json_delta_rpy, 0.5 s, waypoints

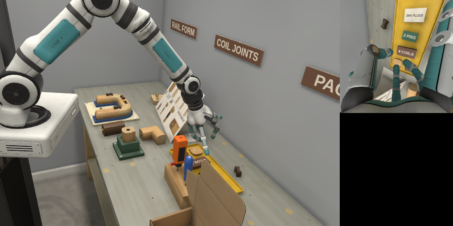R 684 167 964, 40 6 -91, -84 43 -34, 35, tips 0 -26 146, 113 -37 129, 15 21 147, -15 21 147, -111 -36 131. Base. Camera 462 -739 1520, 6 89 -45, 100 -3 7

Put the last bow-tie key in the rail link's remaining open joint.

{"arm": {"position": {"x": 133.5, "y": -13.6, "z": -91.6}, "rotation": {"roll": -11.0, "pitch": 7.3, "yaw": 21.4}, "thumb": {"thumb_x": 0.0, "thumb_y": -0.1, "thumb_z": 0.0}, "index": {"index_x": -0.5, "index_y": 0.4, "index_z": 0.8}, "middle": {"middle_x": 0.1, "middle_y": -0.5, "middle_z": 0.0}, "ring": {"ring_x": -0.1, "ring_y": 0.0, "ring_z": 0.0}, "little": {"little_x": -2.0, "little_y": -0.6, "little_z": -2.0}}, "base": {"forward": 0.1, "left": -0.1, "turn_left": 0.0}}
